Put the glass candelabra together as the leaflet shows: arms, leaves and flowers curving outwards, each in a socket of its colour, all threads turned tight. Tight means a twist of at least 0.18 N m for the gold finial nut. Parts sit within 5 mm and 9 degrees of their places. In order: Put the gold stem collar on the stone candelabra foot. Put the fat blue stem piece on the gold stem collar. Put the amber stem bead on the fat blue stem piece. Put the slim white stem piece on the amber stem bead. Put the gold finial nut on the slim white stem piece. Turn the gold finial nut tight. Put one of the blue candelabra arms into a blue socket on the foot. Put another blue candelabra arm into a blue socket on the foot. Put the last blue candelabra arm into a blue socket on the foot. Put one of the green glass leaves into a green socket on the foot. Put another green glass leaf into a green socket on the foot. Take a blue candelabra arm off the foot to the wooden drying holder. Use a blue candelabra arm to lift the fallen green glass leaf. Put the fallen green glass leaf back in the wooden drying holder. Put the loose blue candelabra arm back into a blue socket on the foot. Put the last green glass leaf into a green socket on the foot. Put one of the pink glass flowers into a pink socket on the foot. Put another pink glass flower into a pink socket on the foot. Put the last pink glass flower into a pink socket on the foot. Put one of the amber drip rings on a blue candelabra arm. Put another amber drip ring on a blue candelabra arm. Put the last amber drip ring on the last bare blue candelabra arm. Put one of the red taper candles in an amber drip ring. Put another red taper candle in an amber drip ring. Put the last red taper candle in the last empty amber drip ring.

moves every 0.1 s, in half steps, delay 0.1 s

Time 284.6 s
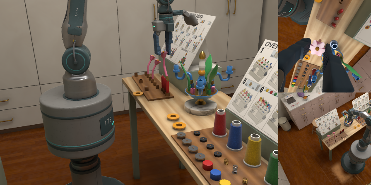C521 R531579572503600496597498525037e442478570

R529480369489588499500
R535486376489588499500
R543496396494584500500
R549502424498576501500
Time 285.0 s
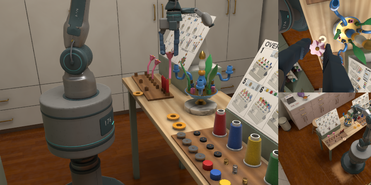C521 R537575547499600490593498464037e451480565

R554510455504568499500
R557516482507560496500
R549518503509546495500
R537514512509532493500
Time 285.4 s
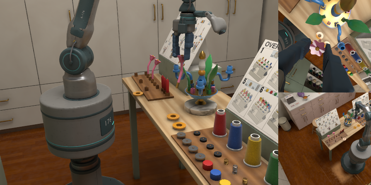C521 R548578538496600496567500426037e463484561

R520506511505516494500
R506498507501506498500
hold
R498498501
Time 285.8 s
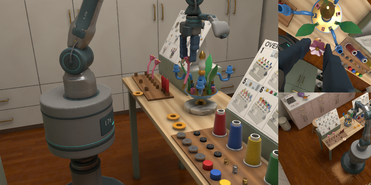C521 R552579540498600499558501419037e465485561

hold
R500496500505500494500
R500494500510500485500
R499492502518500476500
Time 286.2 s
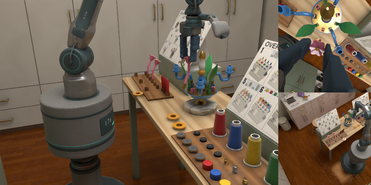C521 R552579540502600502559501419037e463484560

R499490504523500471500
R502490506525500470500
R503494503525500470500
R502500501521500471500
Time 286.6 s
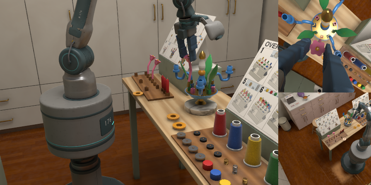C521 R553578541519597516559502419037e457482559

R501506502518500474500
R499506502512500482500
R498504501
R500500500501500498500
